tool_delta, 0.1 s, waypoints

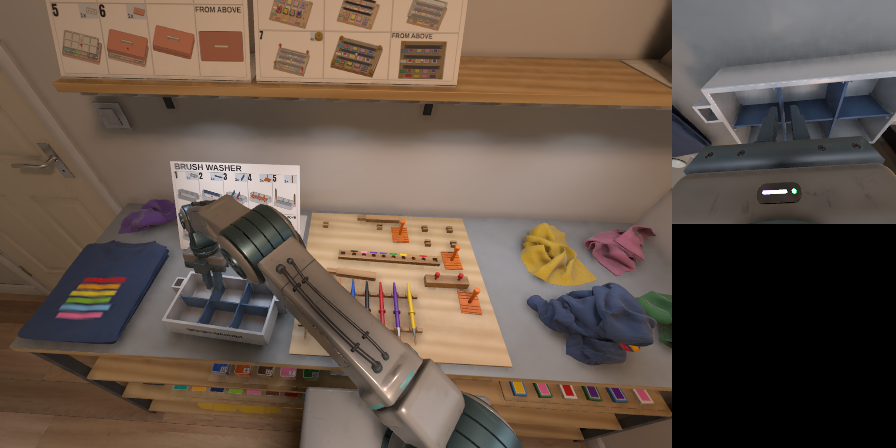R -345 718 454, -4 97 -25, 99 0 -15, 18. Base. Camera 801, 0 72 70, 100 0 0

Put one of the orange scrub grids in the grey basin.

R510523482500501499500 B500500500
